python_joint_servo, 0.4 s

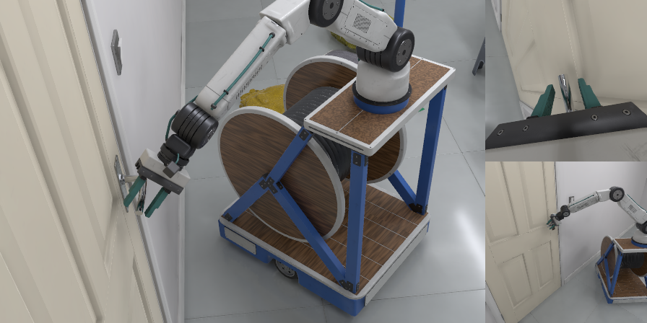R joints 93 44 69 -29 22 -34, 149 -928 1014, -22 -70 -68, -51 -51 70, 46. Camera 1044 -1491 1978, -54 55 -64, 75 66 -7
arm.servo_j([1.621, 0.776, 1.204, -0.504, 0.392, -0.585])
arm.gripper.move(0.046)

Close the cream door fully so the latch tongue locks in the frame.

arm.servo_j([1.605, 0.643, 1.342, -0.533, 0.395, -0.548])
